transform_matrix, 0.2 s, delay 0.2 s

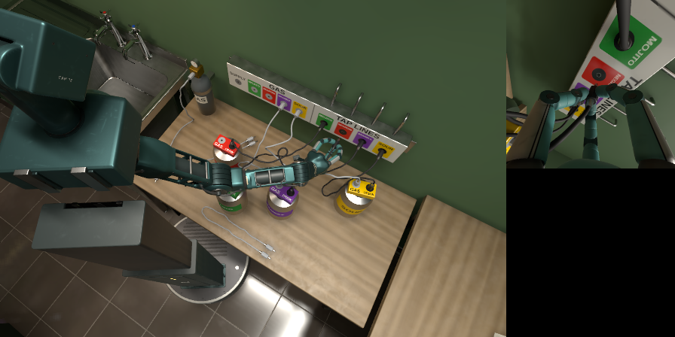R 262 -623 292, 67 -73 -16, 12 -10 99, 12, tips 0 -12 150, 15 9 151, -11 7 150. Base. Camera -261 -323 1293, 41 1 -91, -3 -100 -2
matrix: 0.732 0.124 0.670 0.262 0.681 -0.102 -0.725 -0.623 -0.022 0.987 -0.159 0.292; gripper: 0.012; thumb: 0.000 -0.012 0.150; index: 0.015 0.009 0.151; middle: -0.011 0.007 0.150
base: 0.000 0.000 0.000

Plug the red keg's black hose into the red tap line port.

matrix: 0.733 0.128 0.668 0.268 0.679 -0.107 -0.726 -0.627 -0.022 0.986 -0.165 0.290; gripper: 0.026; thumb: 0.000 0.015 0.132; index: -0.020 -0.011 0.121; middle: 0.023 -0.013 0.120
